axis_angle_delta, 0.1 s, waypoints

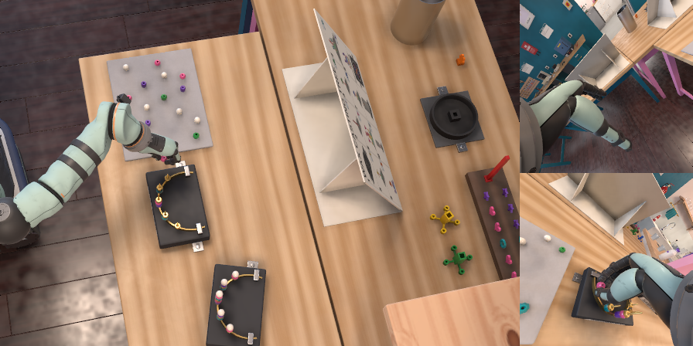R 558 -418 92, 0 0 -100, 88 -48 0, 8, tips 13 29 104, 20 49 105, 6 49 105. L 513 225 315, 0 0 -100, -100 0 0, 81, tips 13 10 103, 18 -89 104, 3 -90 105. Base. Camera 340 -1145 1874, 21 32 -92, 93 -34 9

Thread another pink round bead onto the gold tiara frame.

right position: -0.1 -2.6 -0.3; rotation: 0.02 0.04 1.00 1.5; gripper: 0.0; thumb: 0.1 0.9 -0.2; index: -0.1 -0.5 -0.1; middle: 0.0 -0.3 -0.1
left position: 0.0 0.0 0.0
base: 0.0 0.0 0.0
